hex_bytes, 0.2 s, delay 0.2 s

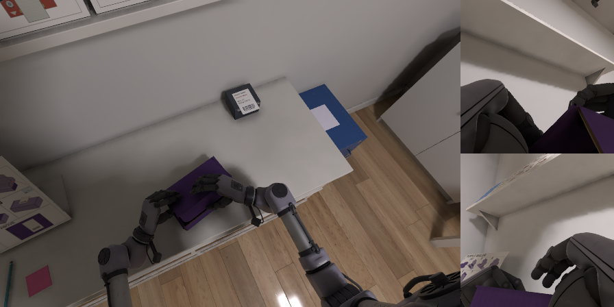R -91 710 169, -88 45 -17, -47 -73 49, 71, tips 11 0 124, 24 86 125, 5 86 125, -14 86 122, -36 86 109. L -173 729 179, 68 33 65, 12 83 -55, 2, tips 17 -31 123, 21 -48 125, 5 -48 125, -11 -46 120, -29 -51 108. Base. Camera 1662, 0 91 42, 100 0 0

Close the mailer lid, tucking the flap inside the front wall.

8337C87BB8498607BE6F781782B7F4800800800800800800800800800800800800800800800800800800FFF8008008008008008008008008008008008007FD7F3806800800800
